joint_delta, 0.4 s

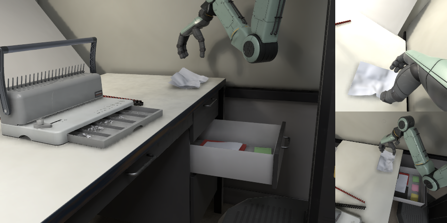R joints 42 7 123 16 -101 -23, 460 -254 451, -8 1 -100, 98 -21 -8, 80, tips 20 7 149, 27 106 150, 5 106 150, -16 107 145. Torso joints 610. Camera -13 1172 619, 37 -89 -27, -92 -38 -3

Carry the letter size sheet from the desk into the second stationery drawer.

R512520479540477441501t500500500i500500500m500499500r500500500
